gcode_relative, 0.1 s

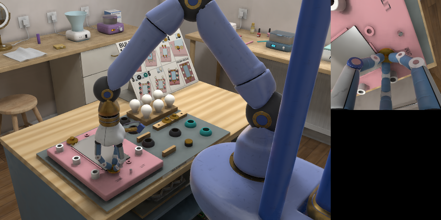R 389 246 64, -1 0 -100, -50 87 0, 9, tips 0 -12 146, 12 8 146, -9 6 146. Base. Camera -315 753 696, 61 -64 -46, -72 -69 1

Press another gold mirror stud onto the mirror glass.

G91 G1 X0.0 Y0.0 Z0.0 A0.0 B0.0 C0.0 S12.9
M100 (thumb) 0.0 -1.7 0.2
M100 (index) 1.5 0.4 0.1
